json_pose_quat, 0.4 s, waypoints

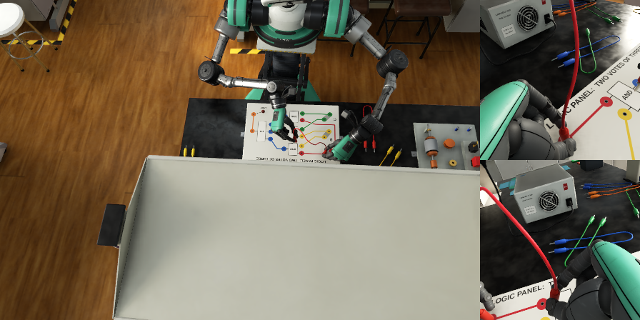R 580 95 113, 31 68 -67, 91 -42 0, 2, tips 16 33 124, 17 55 126, 7 45 62, -10 43 56, -22 42 51. L 603 233 66, -17 -48 -86, -94 33 0, 6, tips 18 -32 125, 16 -61 125, 6 -45 63, -10 -43 56, -22 -41 51. Base. Camera 1227 91 1396, -37 -14 -92, -17 98 -8
{"right": {"position": [0.580, 0.095, 0.113], "rotation": [0.219, -0.769, -0.492, -0.345], "gripper": 0.002, "thumb": [0.016, 0.033, 0.124], "index": [0.017, 0.055, 0.126], "middle": [0.007, 0.045, 0.062], "ring": [-0.010, 0.043, 0.056], "little": [-0.022, 0.042, 0.051]}, "left": {"position": [0.603, 0.233, 0.066], "rotation": [0.214, 0.557, -0.788, 0.152], "gripper": 0.006, "thumb": [0.018, -0.032, 0.125], "index": [0.016, -0.061, 0.125], "middle": [0.006, -0.045, 0.063], "ring": [-0.010, -0.043, 0.056], "little": [-0.022, -0.041, 0.051]}, "base": [0.000, 0.000, 0.000]}

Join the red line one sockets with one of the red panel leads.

{"right": {"position": [0.580, 0.095, 0.112], "rotation": [0.220, -0.769, -0.496, -0.340], "gripper": 0.000, "thumb": [0.017, 0.050, 0.118], "index": [0.019, 0.038, 0.119], "ring": [-0.010, 0.043, 0.055], "little": [-0.021, 0.042, 0.051]}, "left": {"position": [0.604, 0.234, 0.066], "gripper": 0.011, "thumb": [0.015, -0.028, 0.125], "index": [0.015, -0.066, 0.126], "middle": [0.006, -0.043, 0.071], "ring": [-0.010, -0.041, 0.065], "little": [-0.021, -0.038, 0.057]}}
